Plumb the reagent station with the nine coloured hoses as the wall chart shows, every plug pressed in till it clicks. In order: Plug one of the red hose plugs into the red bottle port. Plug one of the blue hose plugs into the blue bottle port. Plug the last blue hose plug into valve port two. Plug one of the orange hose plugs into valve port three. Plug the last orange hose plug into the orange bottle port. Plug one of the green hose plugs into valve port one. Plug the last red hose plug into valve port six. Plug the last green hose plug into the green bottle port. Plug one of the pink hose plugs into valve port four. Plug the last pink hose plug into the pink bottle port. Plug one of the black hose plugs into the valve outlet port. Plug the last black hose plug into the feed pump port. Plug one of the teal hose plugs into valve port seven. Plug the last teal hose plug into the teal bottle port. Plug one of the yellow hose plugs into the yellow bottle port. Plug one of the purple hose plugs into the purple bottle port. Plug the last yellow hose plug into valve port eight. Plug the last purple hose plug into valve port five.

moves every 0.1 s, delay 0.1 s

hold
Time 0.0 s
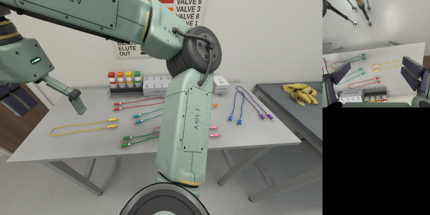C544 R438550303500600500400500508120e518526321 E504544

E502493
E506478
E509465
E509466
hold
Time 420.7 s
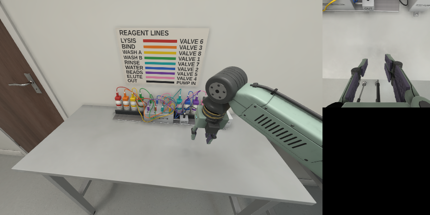C536 R543589328501598518599500490045e589558246 E506536

R557513480482501501500e495488485
R551518483484501501500e496489491
R541521485486501500500e499496498
R528522491489500500500e502505504
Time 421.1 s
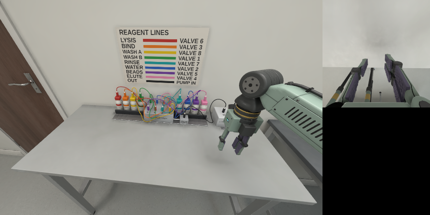C536 R566594320498600493599501488045e587554239 E506536

R517519495492500500500e502506505
R508512498
R503506499
hold
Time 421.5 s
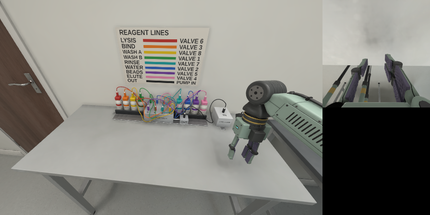C536 R574601317497598481599501488045e588556240 E506536

hold
hold
hold
hold
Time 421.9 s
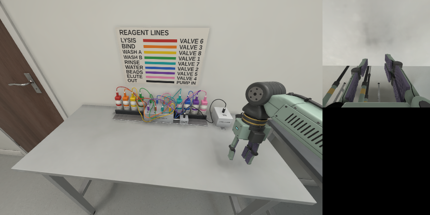C536 R574602317497598481599500488045e588556240 E506536

hold
hold
hold
hold
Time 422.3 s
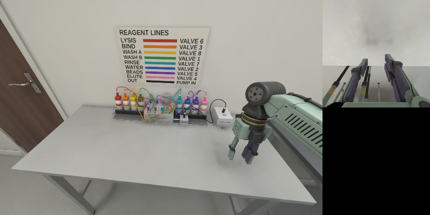C536 R574602317497598481599500488045e588556240 E506536

hold
hold
hold
hold
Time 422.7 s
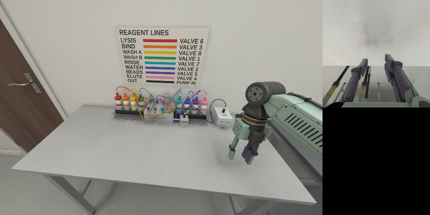C536 R574602317497598481599500488045e588556240 E506536

done
